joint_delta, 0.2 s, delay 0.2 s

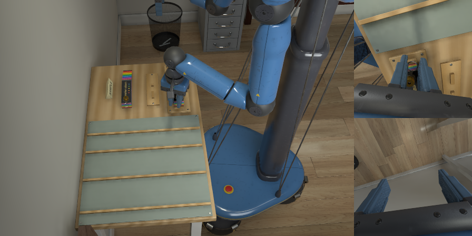R joints 33 15 98 0 -113 -33, 448 -455 94, 0 0 -100, 0 100 0, 94. L joints -23 -11 119 0 -109 -83, 339 106 48, 0 1 -100, 96 -28 0, 22. Torso joints 695. Base. Camera 260 1079 1121, 5 -64 -77, -100 -6 -1

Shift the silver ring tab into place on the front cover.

L497486512500502634495 B500500500
